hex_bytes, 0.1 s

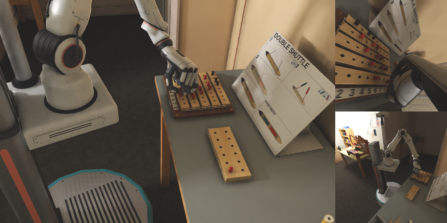R 64 773 993, -10 90 -43, 92 -8 -37, 0, tips 24 52 154, 26 79 156, 10 64 89, -15 60 80, -31 59 72. Camera 834, 1 66 76, 100 -2 0

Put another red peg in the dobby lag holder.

83982680F800800800FF1800800800800800800800800800800800800800800800
